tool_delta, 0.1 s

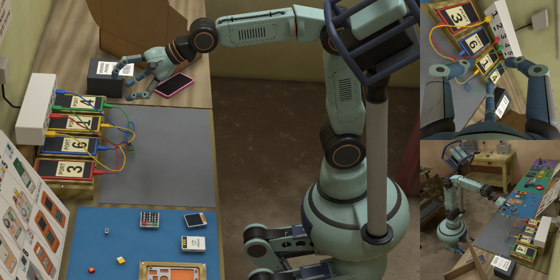R -134 996 1512, -78 62 -8, -40 -39 83, 60, tips 0 -38 146, 33 19 146, -33 19 146. Base. Camera 1227, 6 61 79, 100 -9 0

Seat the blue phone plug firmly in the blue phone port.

R504504494500500500499t500500500i500500500m500500500
